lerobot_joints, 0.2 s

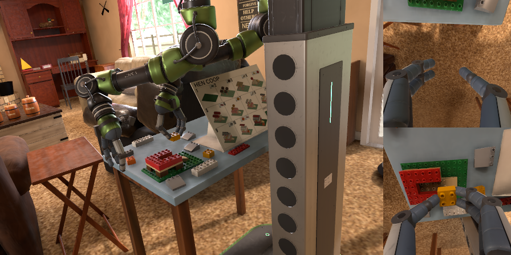R joints -62 7 75 21 -50 144, 275 213 121, 0 -5 -100, -1 -100 5, 25, tips 0 -21 144, 12 21 147, -12 21 146. L joints 44 -7 89 -30 -109 -50, 245 448 110, 0 0 -100, -100 5 0, 43, tips 0 30 146, 12 -29 146, -12 -29 147. Torso joints 796. Base. Camera -513 735 462, 75 -58 -33, -64 -76 -13
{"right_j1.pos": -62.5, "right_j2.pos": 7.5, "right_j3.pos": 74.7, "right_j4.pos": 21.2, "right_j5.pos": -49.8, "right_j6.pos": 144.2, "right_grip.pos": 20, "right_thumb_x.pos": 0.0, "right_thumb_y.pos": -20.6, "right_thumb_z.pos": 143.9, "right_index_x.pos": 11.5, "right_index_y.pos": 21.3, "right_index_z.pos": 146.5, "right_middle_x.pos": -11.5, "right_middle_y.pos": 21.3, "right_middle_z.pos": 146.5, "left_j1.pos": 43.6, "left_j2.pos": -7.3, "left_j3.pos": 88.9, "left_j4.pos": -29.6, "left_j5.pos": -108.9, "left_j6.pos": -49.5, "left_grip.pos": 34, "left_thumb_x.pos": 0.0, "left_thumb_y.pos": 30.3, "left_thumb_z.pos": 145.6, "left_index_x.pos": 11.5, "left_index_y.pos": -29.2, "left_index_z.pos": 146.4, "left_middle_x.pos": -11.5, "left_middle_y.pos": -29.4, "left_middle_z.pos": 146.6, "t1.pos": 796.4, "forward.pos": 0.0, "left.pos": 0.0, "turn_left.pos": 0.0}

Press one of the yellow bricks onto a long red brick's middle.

{"right_j1.pos": -62.7, "right_j2.pos": 16.6, "right_j3.pos": 59.9, "right_j4.pos": 22.4, "right_j5.pos": -43.9, "right_j6.pos": 143.0, "right_grip.pos": 8, "right_thumb_x.pos": 0.0, "right_thumb_y.pos": 6.4, "right_thumb_z.pos": 131.9, "right_index_x.pos": 11.5, "right_index_y.pos": -6.7, "right_index_z.pos": 133.5, "right_middle_x.pos": -11.5, "right_middle_y.pos": -6.7, "right_middle_z.pos": 133.5, "left_j1.pos": 43.6, "left_j2.pos": -7.3, "left_j3.pos": 88.9, "left_j4.pos": -29.6, "left_j5.pos": -108.9, "left_j6.pos": -49.5, "left_grip.pos": 34, "left_thumb_x.pos": 0.0, "left_thumb_y.pos": 30.7, "left_thumb_z.pos": 145.4, "left_index_x.pos": 11.5, "left_index_y.pos": -29.3, "left_index_z.pos": 146.4, "left_middle_x.pos": -11.5, "left_middle_y.pos": -29.2, "left_middle_z.pos": 146.5, "t1.pos": 796.4, "forward.pos": 0.0, "left.pos": 0.0, "turn_left.pos": 0.0}
